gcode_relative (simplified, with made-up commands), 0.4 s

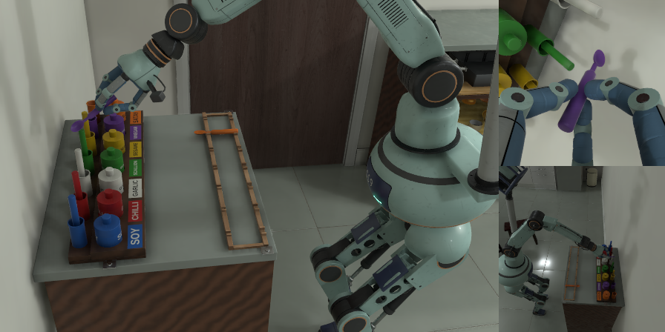R 705 -23 203, 74 6 -67, 67 -6 74, 9, tips 0 -13 146, 10 6 145, -11 7 146. Base. Camera 613 1049 776, -18 -80 -57, -98 19 4

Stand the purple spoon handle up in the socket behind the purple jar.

G91 G1 X31.7 Y-79.0 Z22.7 A-21.8 B5.9 C19.8 S0.1
